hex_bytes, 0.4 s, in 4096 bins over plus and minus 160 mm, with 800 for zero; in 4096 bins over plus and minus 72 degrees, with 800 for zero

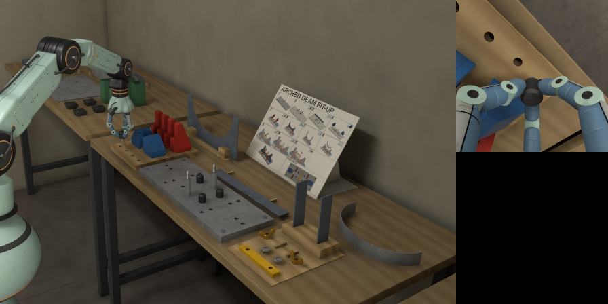R -371 762 1898, 0 100 1, -75 0 66, 17, tips 0 -16 146, 14 8 146, -15 9 146. Base. Camera 1706, 1 40 92, 100 -4 0

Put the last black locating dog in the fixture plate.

9673787358068058A0CCF80081A7E67DE7E77C682D7E67C6800800800
